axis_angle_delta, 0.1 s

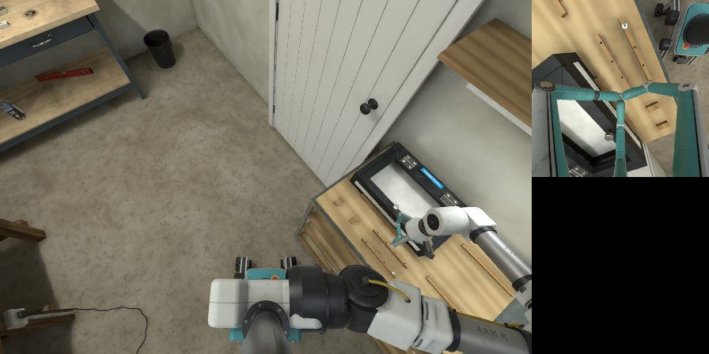R 224 -508 940, 2 1 -100, 42 91 1, 6, tips 0 -8 167, 9 5 167, -8 5 167. Base. Camera 34 -11 1949, 40 1 -92, 1 -100 -1

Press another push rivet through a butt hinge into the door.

position: 4.1 -5.6 1.9; rotation: 0.02 -0.06 -1.00 0.5; gripper: 0.0; thumb: 0.0 1.1 -0.7; index: -1.6 -0.9 -1.1; middle: 1.6 -0.9 -1.1
base: 0.0 0.0 0.0
